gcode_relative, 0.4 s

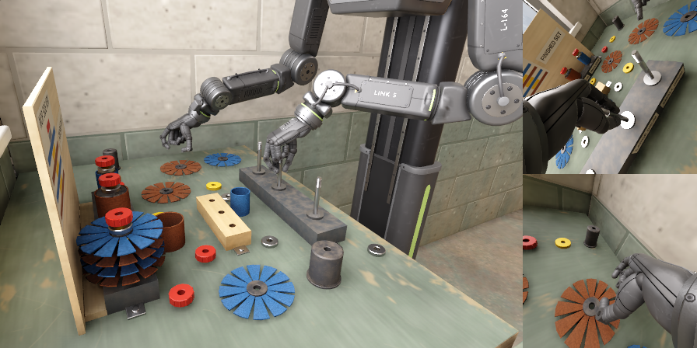R 455 -295 45, 25 21 -95, 64 -77 0, 25, tips 13 13 91, 13 65 91, 5 36 62, -8 33 55, -18 33 50. L 292 11 85, 2 5 -100, -93 36 0, 6, tips 14 -28 104, 20 -45 106, 5 -48 105, -8 -35 48, -18 -35 44. Base. Camera 658 595 358, -44 -81 -39, -88 46 4

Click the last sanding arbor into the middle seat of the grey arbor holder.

T1 G91 G1 X-13.9 Y5.6 Z-0.1 A0.0 B0.0 C0.5 S25.0
T2 G91 G1 X13.5 Y60.6 Z35.1 A-1.6 B-4.2 C5.6 S39.0
T2 M100 (thumb) -1.2 13.2 0.1
T2 M100 (index) -0.9 -23.1 -2.6
T2 M100 (middle) 0.0 -13.7 0.0
T2 M100 (ring) 0.1 1.6 3.4
T2 M100 (little) 0.3 1.4 3.4
